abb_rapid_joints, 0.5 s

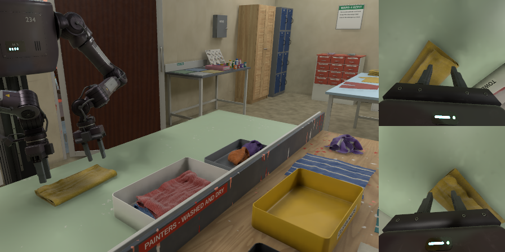R joints 55 34 -98 107 -66 -51 105, 358 -100 78, 26 -5 -97, -75 62 -23, 46. L joints 13 36 -53 110 -65 -71 70, 344 116 77, 26 5 -96, 75 62 24, 46. Torso joints 883. Base. Camera 1314 -481 562, -60 74 -31, 78 63 0
T_ROB_R: MoveAbsJ [54.5,33.9,-97.8,107.0,-66.0,-50.8,104.5], vmax, fine, tool0;
T_ROB_R: g_MoveTo 46.0;
T_ROB_L: MoveAbsJ [13.4,35.8,-53.0,110.0,-65.3,-70.7,70.3], vmax, fine, tool0;
T_ROB_L: g_MoveTo 46.3;
Set_torso [882.6];
Set_base [0.0,0.0,0.0];

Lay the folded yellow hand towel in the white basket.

T_ROB_R: MoveAbsJ [52.3,34.4,-91.6,103.0,-68.5,-43.5,118.4], vmax, fine, tool0;
T_ROB_L: MoveAbsJ [8.1,26.1,-37.4,103.7,-82.2,-70.5,89.2], vmax, fine, tool0;
Set_base [-0.1,0.0,0.0];
